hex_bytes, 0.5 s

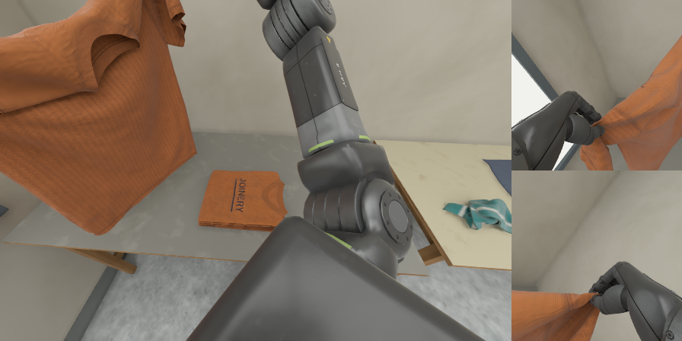R -260 -49 641, -40 84 38, -60 -55 58, 0, tips 15 40 125, 22 52 126, 3 47 125, -13 46 122, -28 49 109. L -469 43 193, -3 91 42, 67 33 -66, 0, tips 14 -38 125, 21 -51 126, 4 -51 126, -12 -47 122, -27 -49 109. Base. Head -50 48. Camera 679, 0 74 67, 100 0 0

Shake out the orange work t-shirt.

6DF8828DD7A27A8873FF5800800800800800800800800800800800800800800800AB0A3086C737905866FFF800800800800800800800800800800800800800800800800800800800800
